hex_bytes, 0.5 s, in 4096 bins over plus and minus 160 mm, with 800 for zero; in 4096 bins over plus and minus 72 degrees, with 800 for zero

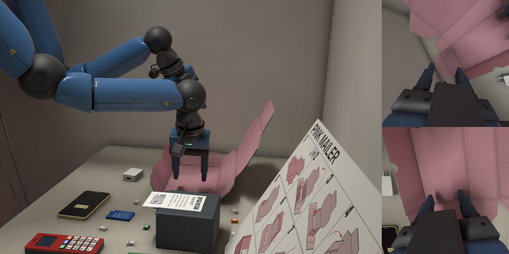R 9 388 1079, 3 95 32, 99 1 -12, 60. L 15 262 1262, 45 88 16, -71 46 -53, 54. Base. Camera 1233, 1 24 97, 100 -3 0

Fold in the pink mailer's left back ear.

8AC7FFA0C8028347FF5CE823565C6372D8AA580FFB8027FF7FE
